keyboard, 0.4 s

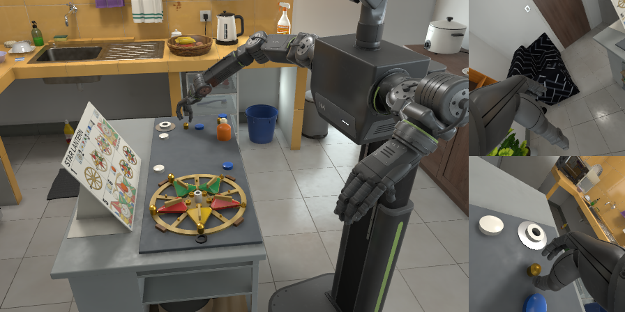R -221 768 1575, 0 100 0, -83 0 56, 38, tips 13 14 104, 20 64 106, 5 65 105, -8 33 56, -18 33 50. L 213 403 507, 0 100 0, 93 0 36, 81, tips 13 10 103, 18 -89 104, 3 -90 105, -11 -90 102, -24 -88 86. Base. Camera 830, 0 52 85, 100 0 0

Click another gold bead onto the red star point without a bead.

R> f26 w1 x13 thumb -1 7 0 index 0 -9 0 middle 0 -7 0
